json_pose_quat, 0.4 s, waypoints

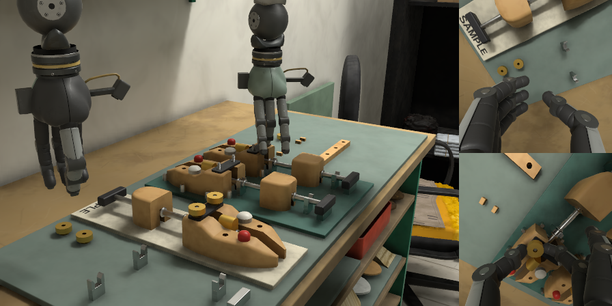R 542 -111 987, 0 0 -100, -68 73 0, 20, tips 0 -20 145, 23 79 145, 0 18 147, -23 85 143. L 596 351 1039, 0 0 -100, -88 47 0, 20, tips 0 19 145, 23 -18 147, 0 -18 147, -23 -18 147. Base. Camera 52 790 1320, 51 -79 -34, -84 -54 1
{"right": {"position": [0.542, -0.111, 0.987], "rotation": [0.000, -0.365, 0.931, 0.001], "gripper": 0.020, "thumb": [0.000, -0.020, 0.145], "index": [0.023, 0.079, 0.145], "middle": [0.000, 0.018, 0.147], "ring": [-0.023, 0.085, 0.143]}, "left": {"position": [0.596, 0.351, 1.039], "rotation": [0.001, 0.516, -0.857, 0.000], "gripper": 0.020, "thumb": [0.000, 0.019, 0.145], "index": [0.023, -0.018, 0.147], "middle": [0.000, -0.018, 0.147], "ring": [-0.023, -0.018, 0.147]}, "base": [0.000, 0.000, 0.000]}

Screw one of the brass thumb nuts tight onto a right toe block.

{"right": {"position": [0.542, -0.111, 0.988], "rotation": [0.000, 0.097, 0.995, 0.001], "gripper": 0.005, "thumb": [0.000, -0.010, 0.141], "middle": [0.000, 0.001, 0.140], "ring": [-0.023, 0.090, 0.139]}, "left": {"position": [0.596, 0.351, 1.038], "rotation": [0.001, 0.516, -0.857, -0.001], "gripper": 0.019, "middle": [0.000, -0.017, 0.147]}}
